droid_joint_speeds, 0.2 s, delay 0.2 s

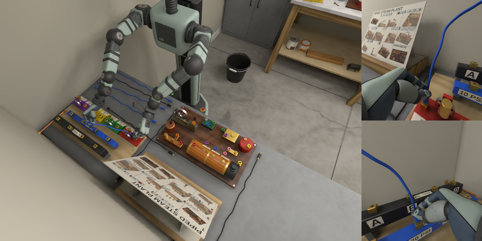R joints 101 -7 30 46 24 12 49, 773 -32 125, 58 55 -60, 70 -72 2, 0, tips 17 33 105, 14 46 106, 5 38 53, -9 36 47. L joints 107 26 42 89 23 40 34, 682 178 88, 62 -48 -62, -62 -78 -3, 0, tips 14 -32 105, 14 -46 106, 6 -37 53, -9 -36 47. Torso joints 736. Base. Camera 897 677 994, -40 -32 -86, -57 82 -5

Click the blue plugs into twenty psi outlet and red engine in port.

[0.00, 0.00, 0.00, -0.01, 0.00, 0.00, 0.00, 1.00, 0.000, 0.000, 0.000, 0.000, 0.000, 0.000, 0.000, 0.000, 0.000, 0.000, 0.000, 0.000, -0.03, 0.00, -0.03, 0.00, -0.05, 0.02, -0.02, 1.00, 0.000, 0.000, 0.000, 0.000, 0.000, 0.000, 0.000, 0.000, 0.000, 0.000, 0.000, 0.000, 0.000, 0.000, 0.000, 0.00]
